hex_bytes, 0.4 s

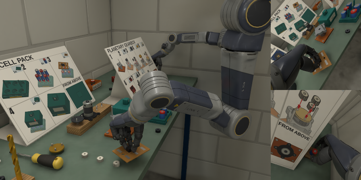R 113 391 1398, -3 100 -7, -89 0 46, 21, tips 15 22 124, 15 72 125, 6 44 74, -10 41 66, -21 39 60. L -19 384 576, 0 100 0, 65 0 -76, 9, tips 15 -35 124, 25 -59 125, 6 -59 125, -10 -43 56, -22 -42 51. Base. Camera 439, 0 34 94, 100 1 0

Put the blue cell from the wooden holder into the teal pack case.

7F5802830800800800D107FE82B7FF8017D9800800800800800800800800800800800800800800800800FFF800800800800800800800800800800800800800800800800800800
